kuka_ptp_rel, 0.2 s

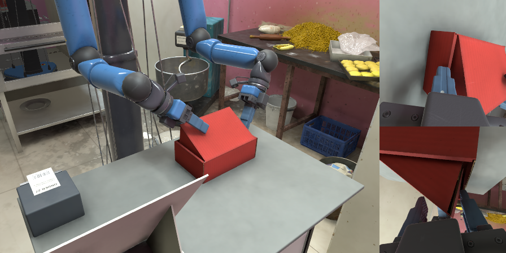R joints -4 4 95 45 -81 84, 506 -32 151, 22 71 -67, -94 -2 -33, 57. L joints 7 9 86 36 -85 -2, 537 136 112, 22 -57 -79, 1 -81 59, 0. Torso joints 845. Base. Camera 1125 -506 604, -70 51 -50, 59 81 0

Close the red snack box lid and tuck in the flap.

R: PTP_REL {A1 -0.05, A2 -1.61, A3 0.64, A4 0.46, A5 2.71, A6 -3.12}
R: GRIP(56.0)
L: PTP_REL {A1 -0.01, A2 0.08, A3 -0.15, A4 0.00, A5 0.04, A6 -0.02}
L: GRIP(0.4)
